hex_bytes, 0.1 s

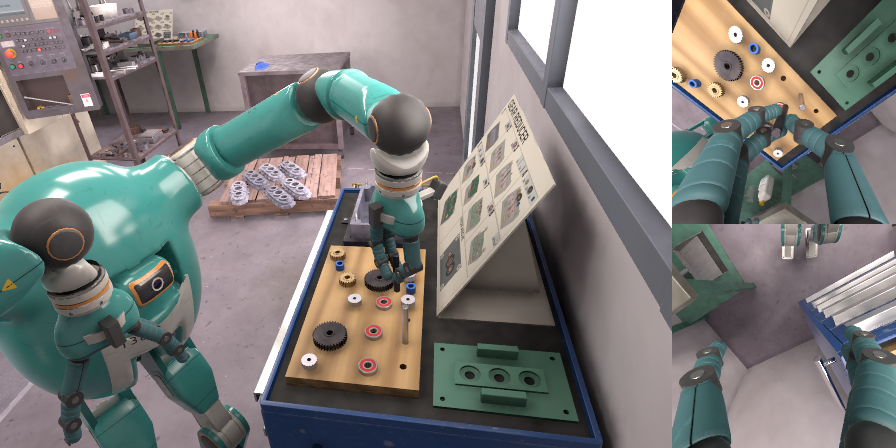R -304 461 388, 0 100 0, 60 0 80, 126, tips 0 -75 146, 12 74 147, -12 74 147. L 54 424 545, -2 100 10, 49 9 -87, 0, tips 0 8 146, 12 -10 148, -12 -3 145. Base. Camera 1534, -4 52 85, 100 8 0

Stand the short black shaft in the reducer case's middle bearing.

8008008008008008000008008008008008008008008008008906FE841800800800FFF800800800800800800800800800800800800
